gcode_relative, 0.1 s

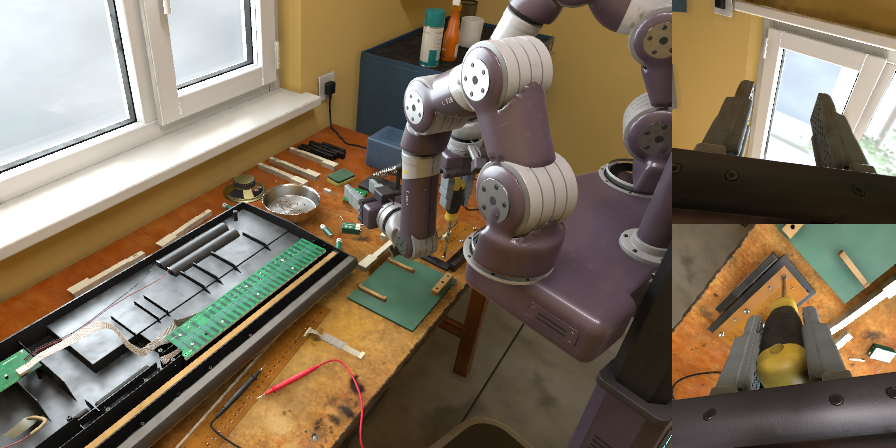R 339 -38 934, -1 0 -100, 33 95 -1, 32. L 490 96 933, 98 -21 -6, 21 98 0, 50. Base. Camera -272 793 1553, 63 -52 -57, -62 -79 4

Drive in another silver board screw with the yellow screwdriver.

T1 G91 G1 X0.2 Y-0.2 Z-0.4 A0.1 B0.2 C-3.2 S0.1
T2 G91 G1 X-0.5 Y0.0 Z0.3
